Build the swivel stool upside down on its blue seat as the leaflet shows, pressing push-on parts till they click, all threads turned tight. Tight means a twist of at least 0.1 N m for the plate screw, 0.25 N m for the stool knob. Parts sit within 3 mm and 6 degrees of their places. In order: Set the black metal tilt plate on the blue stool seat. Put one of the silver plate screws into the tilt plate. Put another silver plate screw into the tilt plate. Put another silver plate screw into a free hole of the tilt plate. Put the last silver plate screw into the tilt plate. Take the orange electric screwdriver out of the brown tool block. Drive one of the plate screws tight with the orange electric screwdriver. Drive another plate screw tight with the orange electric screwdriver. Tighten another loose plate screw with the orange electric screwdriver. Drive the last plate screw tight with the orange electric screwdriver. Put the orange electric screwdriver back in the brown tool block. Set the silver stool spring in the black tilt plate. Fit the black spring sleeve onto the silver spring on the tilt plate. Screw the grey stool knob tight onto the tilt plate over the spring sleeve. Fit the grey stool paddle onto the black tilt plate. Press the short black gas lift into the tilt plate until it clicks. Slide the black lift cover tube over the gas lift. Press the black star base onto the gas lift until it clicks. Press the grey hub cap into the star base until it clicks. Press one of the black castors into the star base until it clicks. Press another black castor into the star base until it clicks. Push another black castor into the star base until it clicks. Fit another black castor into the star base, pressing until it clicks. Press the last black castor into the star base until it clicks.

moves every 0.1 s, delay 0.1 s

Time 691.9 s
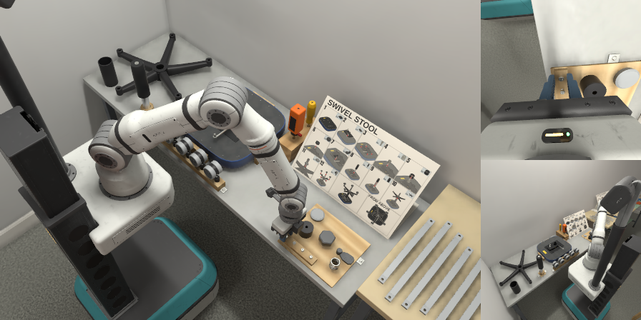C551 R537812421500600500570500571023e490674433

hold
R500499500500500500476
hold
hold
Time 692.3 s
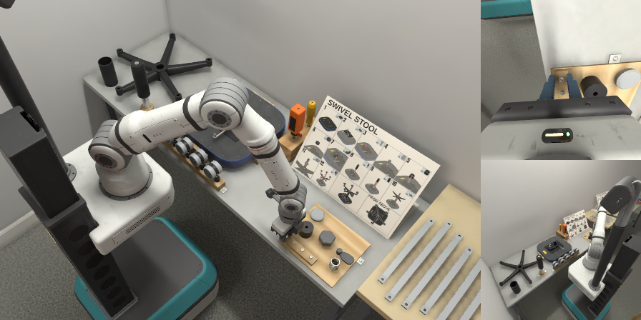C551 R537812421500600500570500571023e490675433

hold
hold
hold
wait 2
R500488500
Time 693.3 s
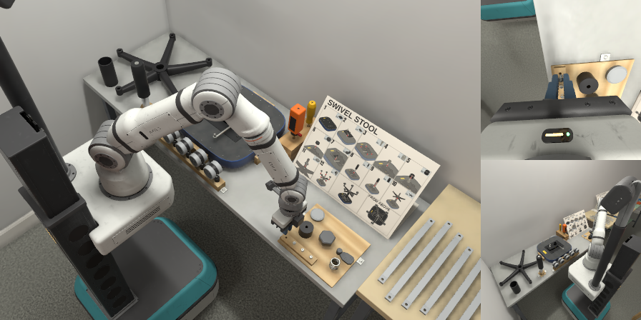C551 R536802424500600500570500571009e486669434

R489474557
R487481565
R487485567
R487488568
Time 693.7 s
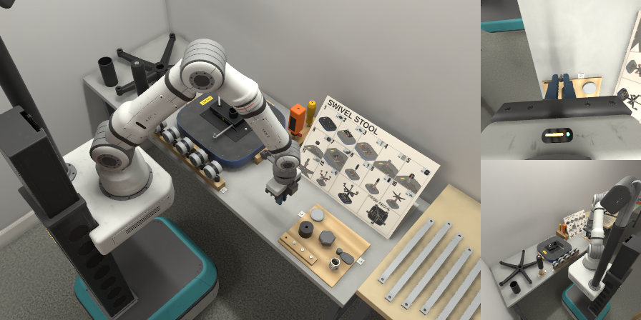C551 R532792446500600499570501571009e479660447

R487490569
R486492569
R486492568
R487493569
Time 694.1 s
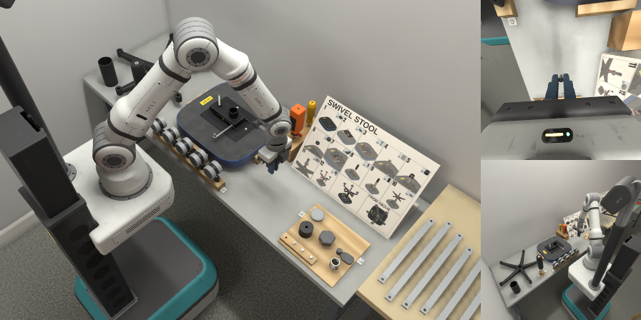C551 R526788474500600499570501571009e473656462

R487494569
R487497570
R487499569
R487501570
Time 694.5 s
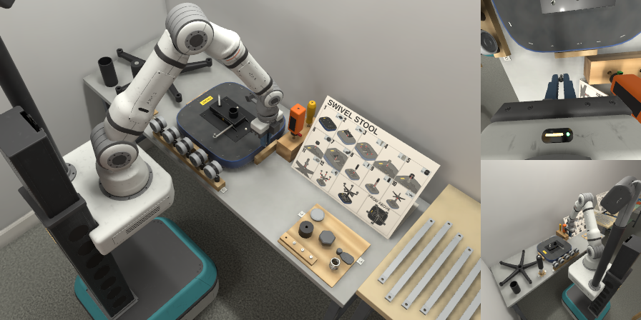C551 R521786502500600499570500571009e469655476

R487504569
R487510565
R489515558
R492520542
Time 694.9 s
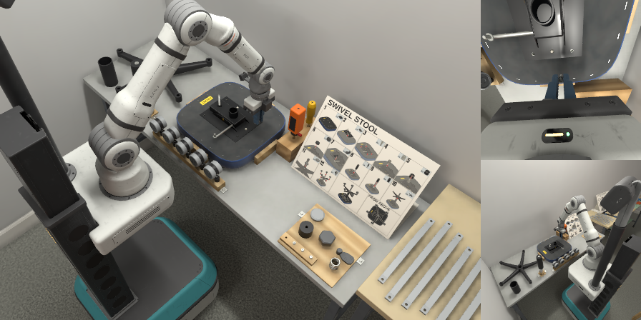C551 R516788529500600499570501571009e466660491

R495520525
R498517511
R499512504
R500506501
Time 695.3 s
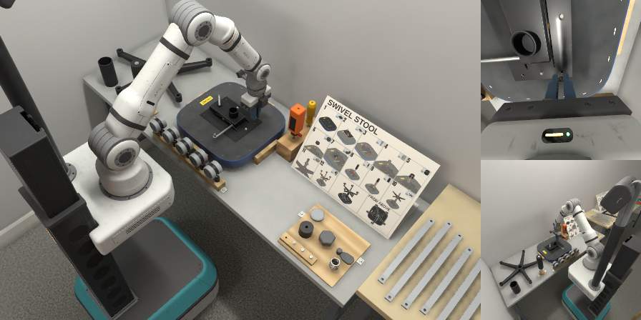C551 R514796539500600500570500571009e468667500

hold
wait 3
R500501500
R501503499499500500500
R501505499
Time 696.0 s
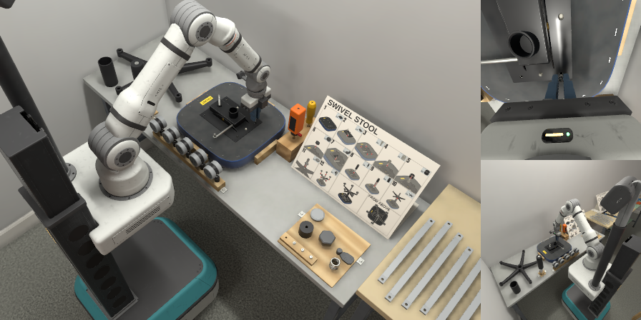C551 R514797539500600500570500571009e468668500

R500506500
R500506500
R500505500
R500505500
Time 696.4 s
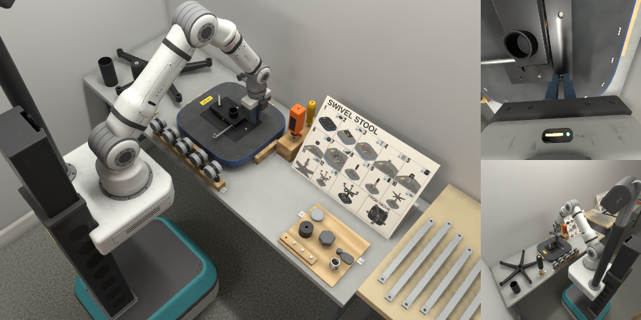C551 R514799538500600499570501571009e469669501

R500506500
R500506500
R500506500
R500506500
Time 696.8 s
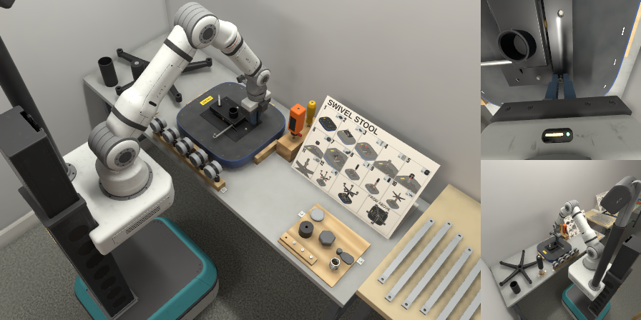C551 R514801538500600499570501571009e470671502

R499505499
R500500500
hold
hold
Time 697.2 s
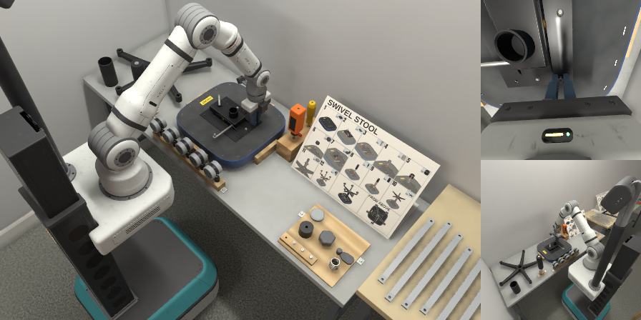C551 R514802539500600499570501571009e471671502

hold
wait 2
R500500499500500501512
hold
hold
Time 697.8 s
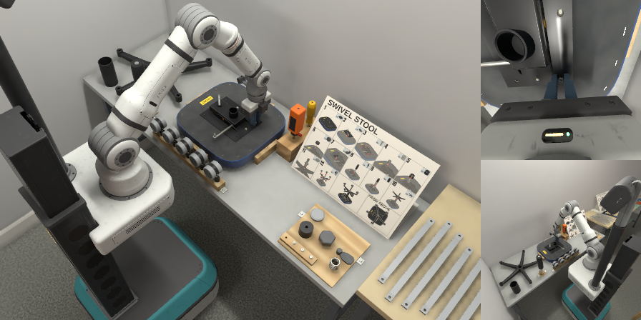C551 R514802538499600499570501571017e471671502

hold
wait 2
R500492500
R500483499
R502473490
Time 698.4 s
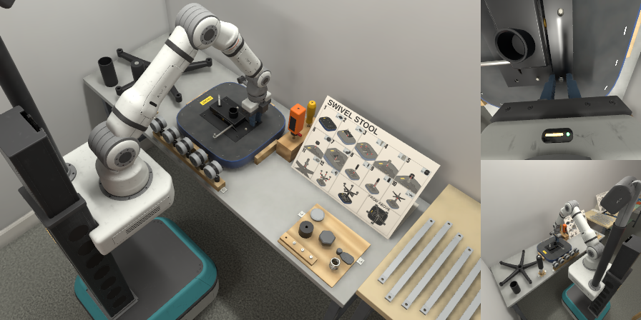C551 R514802538499600499570501571021e471671502

R504470478500500500503
R509473460
R511480446
R513488437
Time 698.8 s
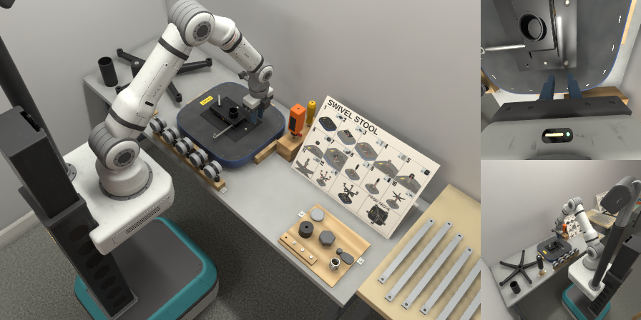C551 R516791530499600500570501571024e468663494

R513492434
R514496434
R515498434
R515501434
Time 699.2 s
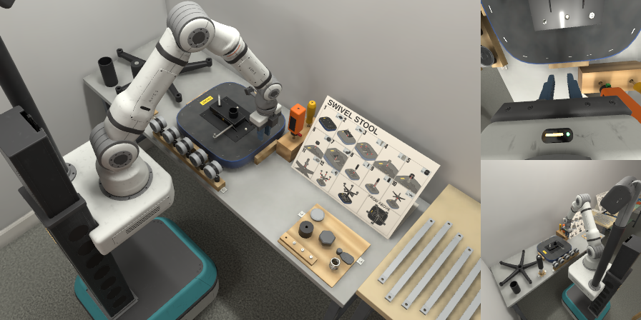C551 R522787504499600500570501571024e469657479

R516502434
R517503434500500499500
R517504435
R517505435
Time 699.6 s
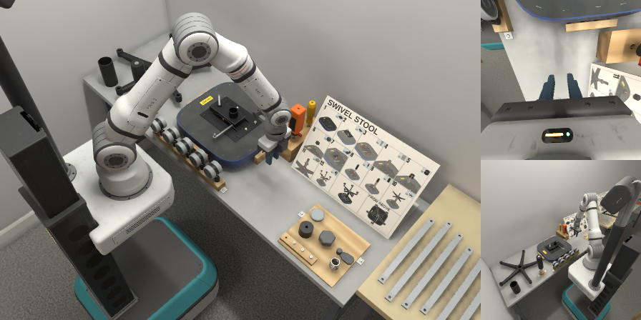C551 R528788477499600500570500571024e473656465

R517506435
R517507435
R517508435
R516510435
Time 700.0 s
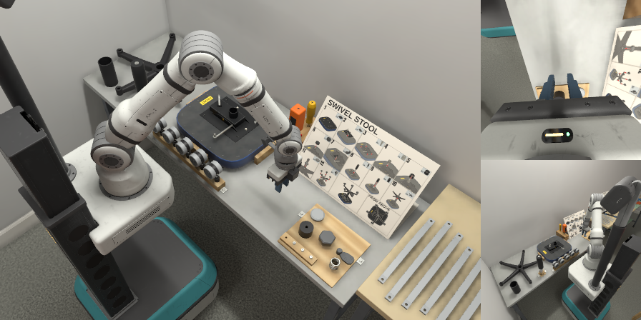C551 R535790448500600500570500571024e479660448

R515513436
R514518441
R512522449
R508524464
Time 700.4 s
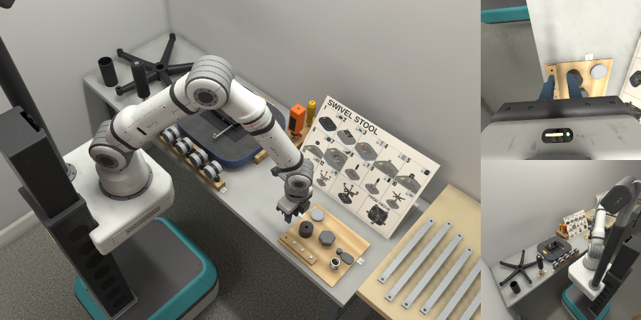C551 R541795425500600500570500571024e483665437

R505522479
R503516492
R501511498
R500505500
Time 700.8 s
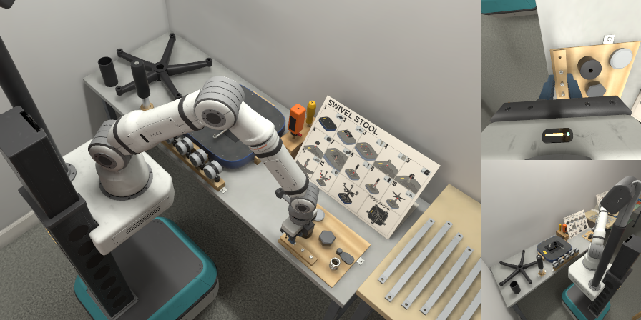C551 R543804415500600500570500571024e488673430

hold
R500500500
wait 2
R500508500
R499516500
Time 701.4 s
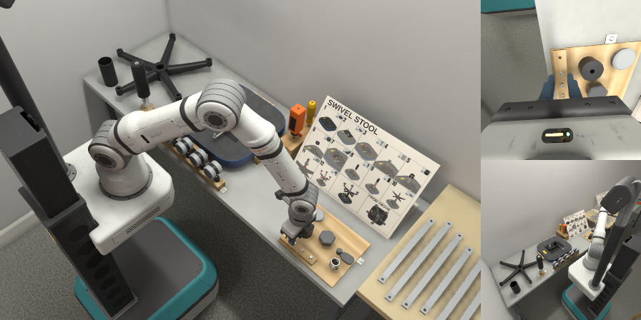C551 R543805415500600499570500571024e489674430

R499519500
R500515500
R500508500
hold
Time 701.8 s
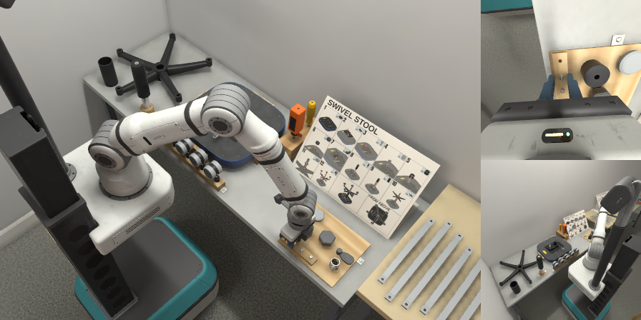C551 R543811415500600500570501571024e491678429

R500500500
R500500500501500500475
hold
hold
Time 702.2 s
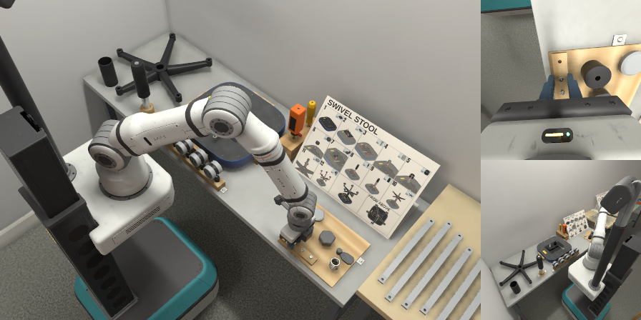C551 R543812415500600500570500571024e492678429

hold
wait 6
R500500501
hold
hold
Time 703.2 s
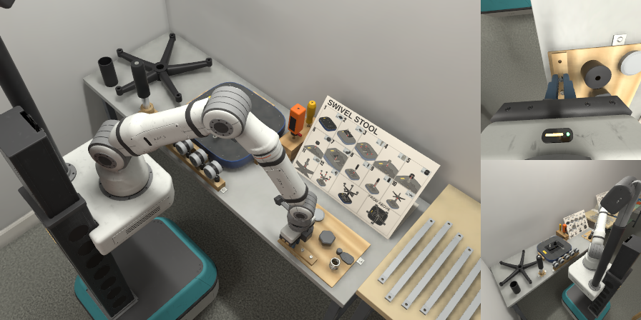C551 R543812415500600500570500571010e492678429

hold
R500489500
R500477502
R496465510
R490463521
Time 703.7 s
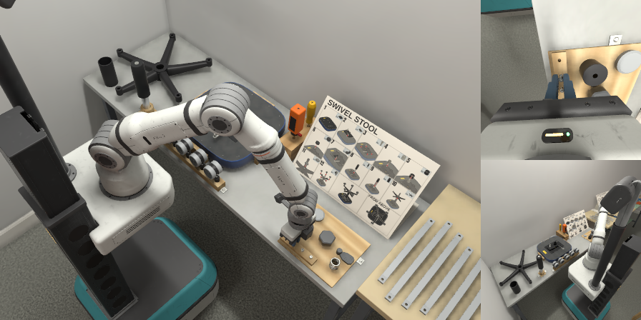C551 R543808415500600500570500571010e490675430

R484467538
R478473551
R474480559
R473485561
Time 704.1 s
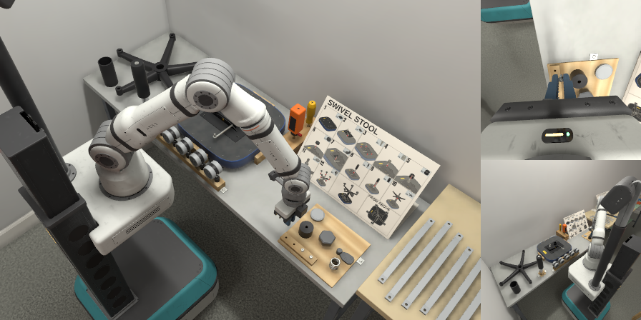C551 R537795429500600500570500571009e482663439

R473489562
R473490563
R473491563500500500500
R473491563
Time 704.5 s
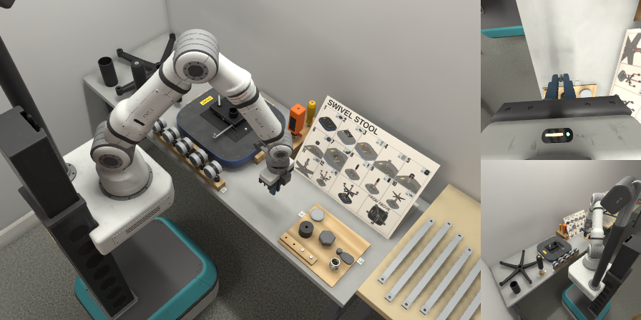C551 R526790454500600500570500571009e474655453

R473493563
R473495563
R473497563
R473498563
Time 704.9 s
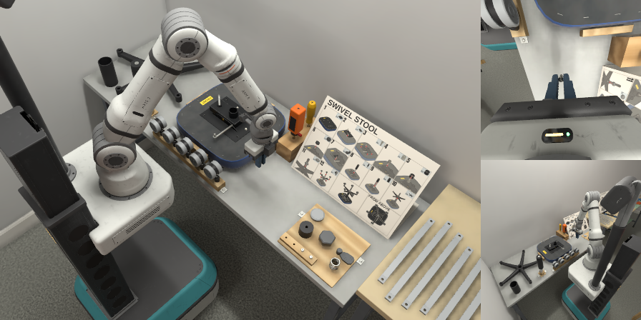C551 R515787479501600499570500571009e466651466

R473501563
R473504562
R475510559
R478516553
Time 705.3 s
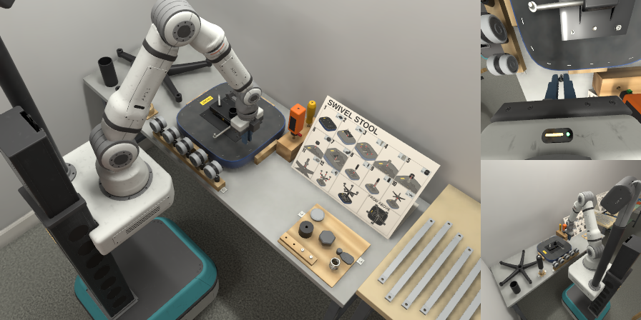C551 R503787508500600499570500571009e460652483

R485520538
R491520522
R497516509
R499511503
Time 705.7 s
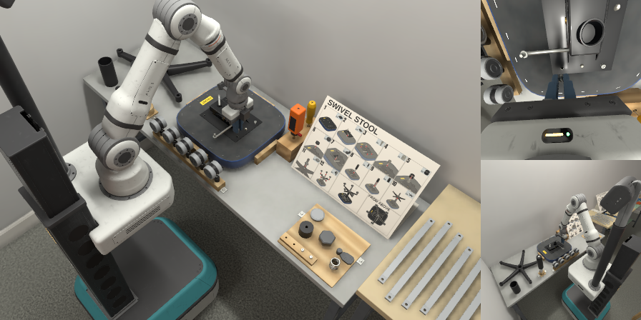C551 R498794521500600500570500571009e460656491

R500506501
hold
hold
hold
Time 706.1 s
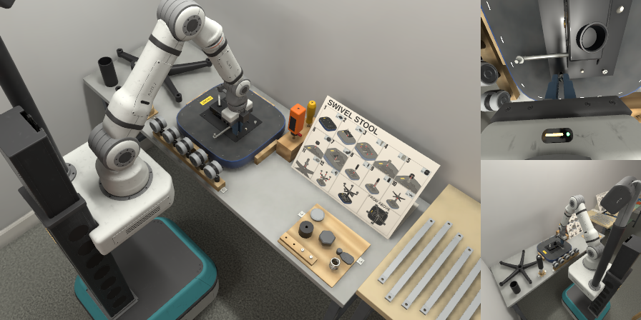C551 R497797522500600500570500571009e462658493

hold
R500501500499500501500
R500503500498500502500
R501505500497500503500
R501505500
R500506500
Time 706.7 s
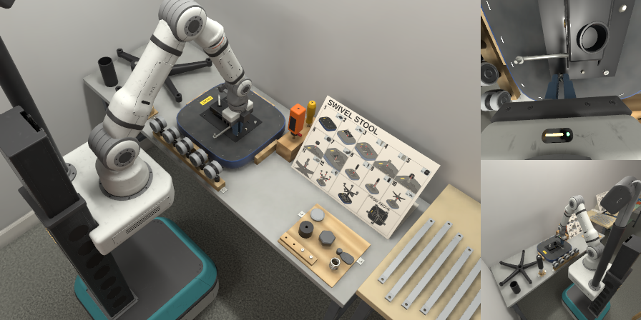C551 R497798522498600498570503571009e463659494

R500506500
R500506500
R500506500
R500506499
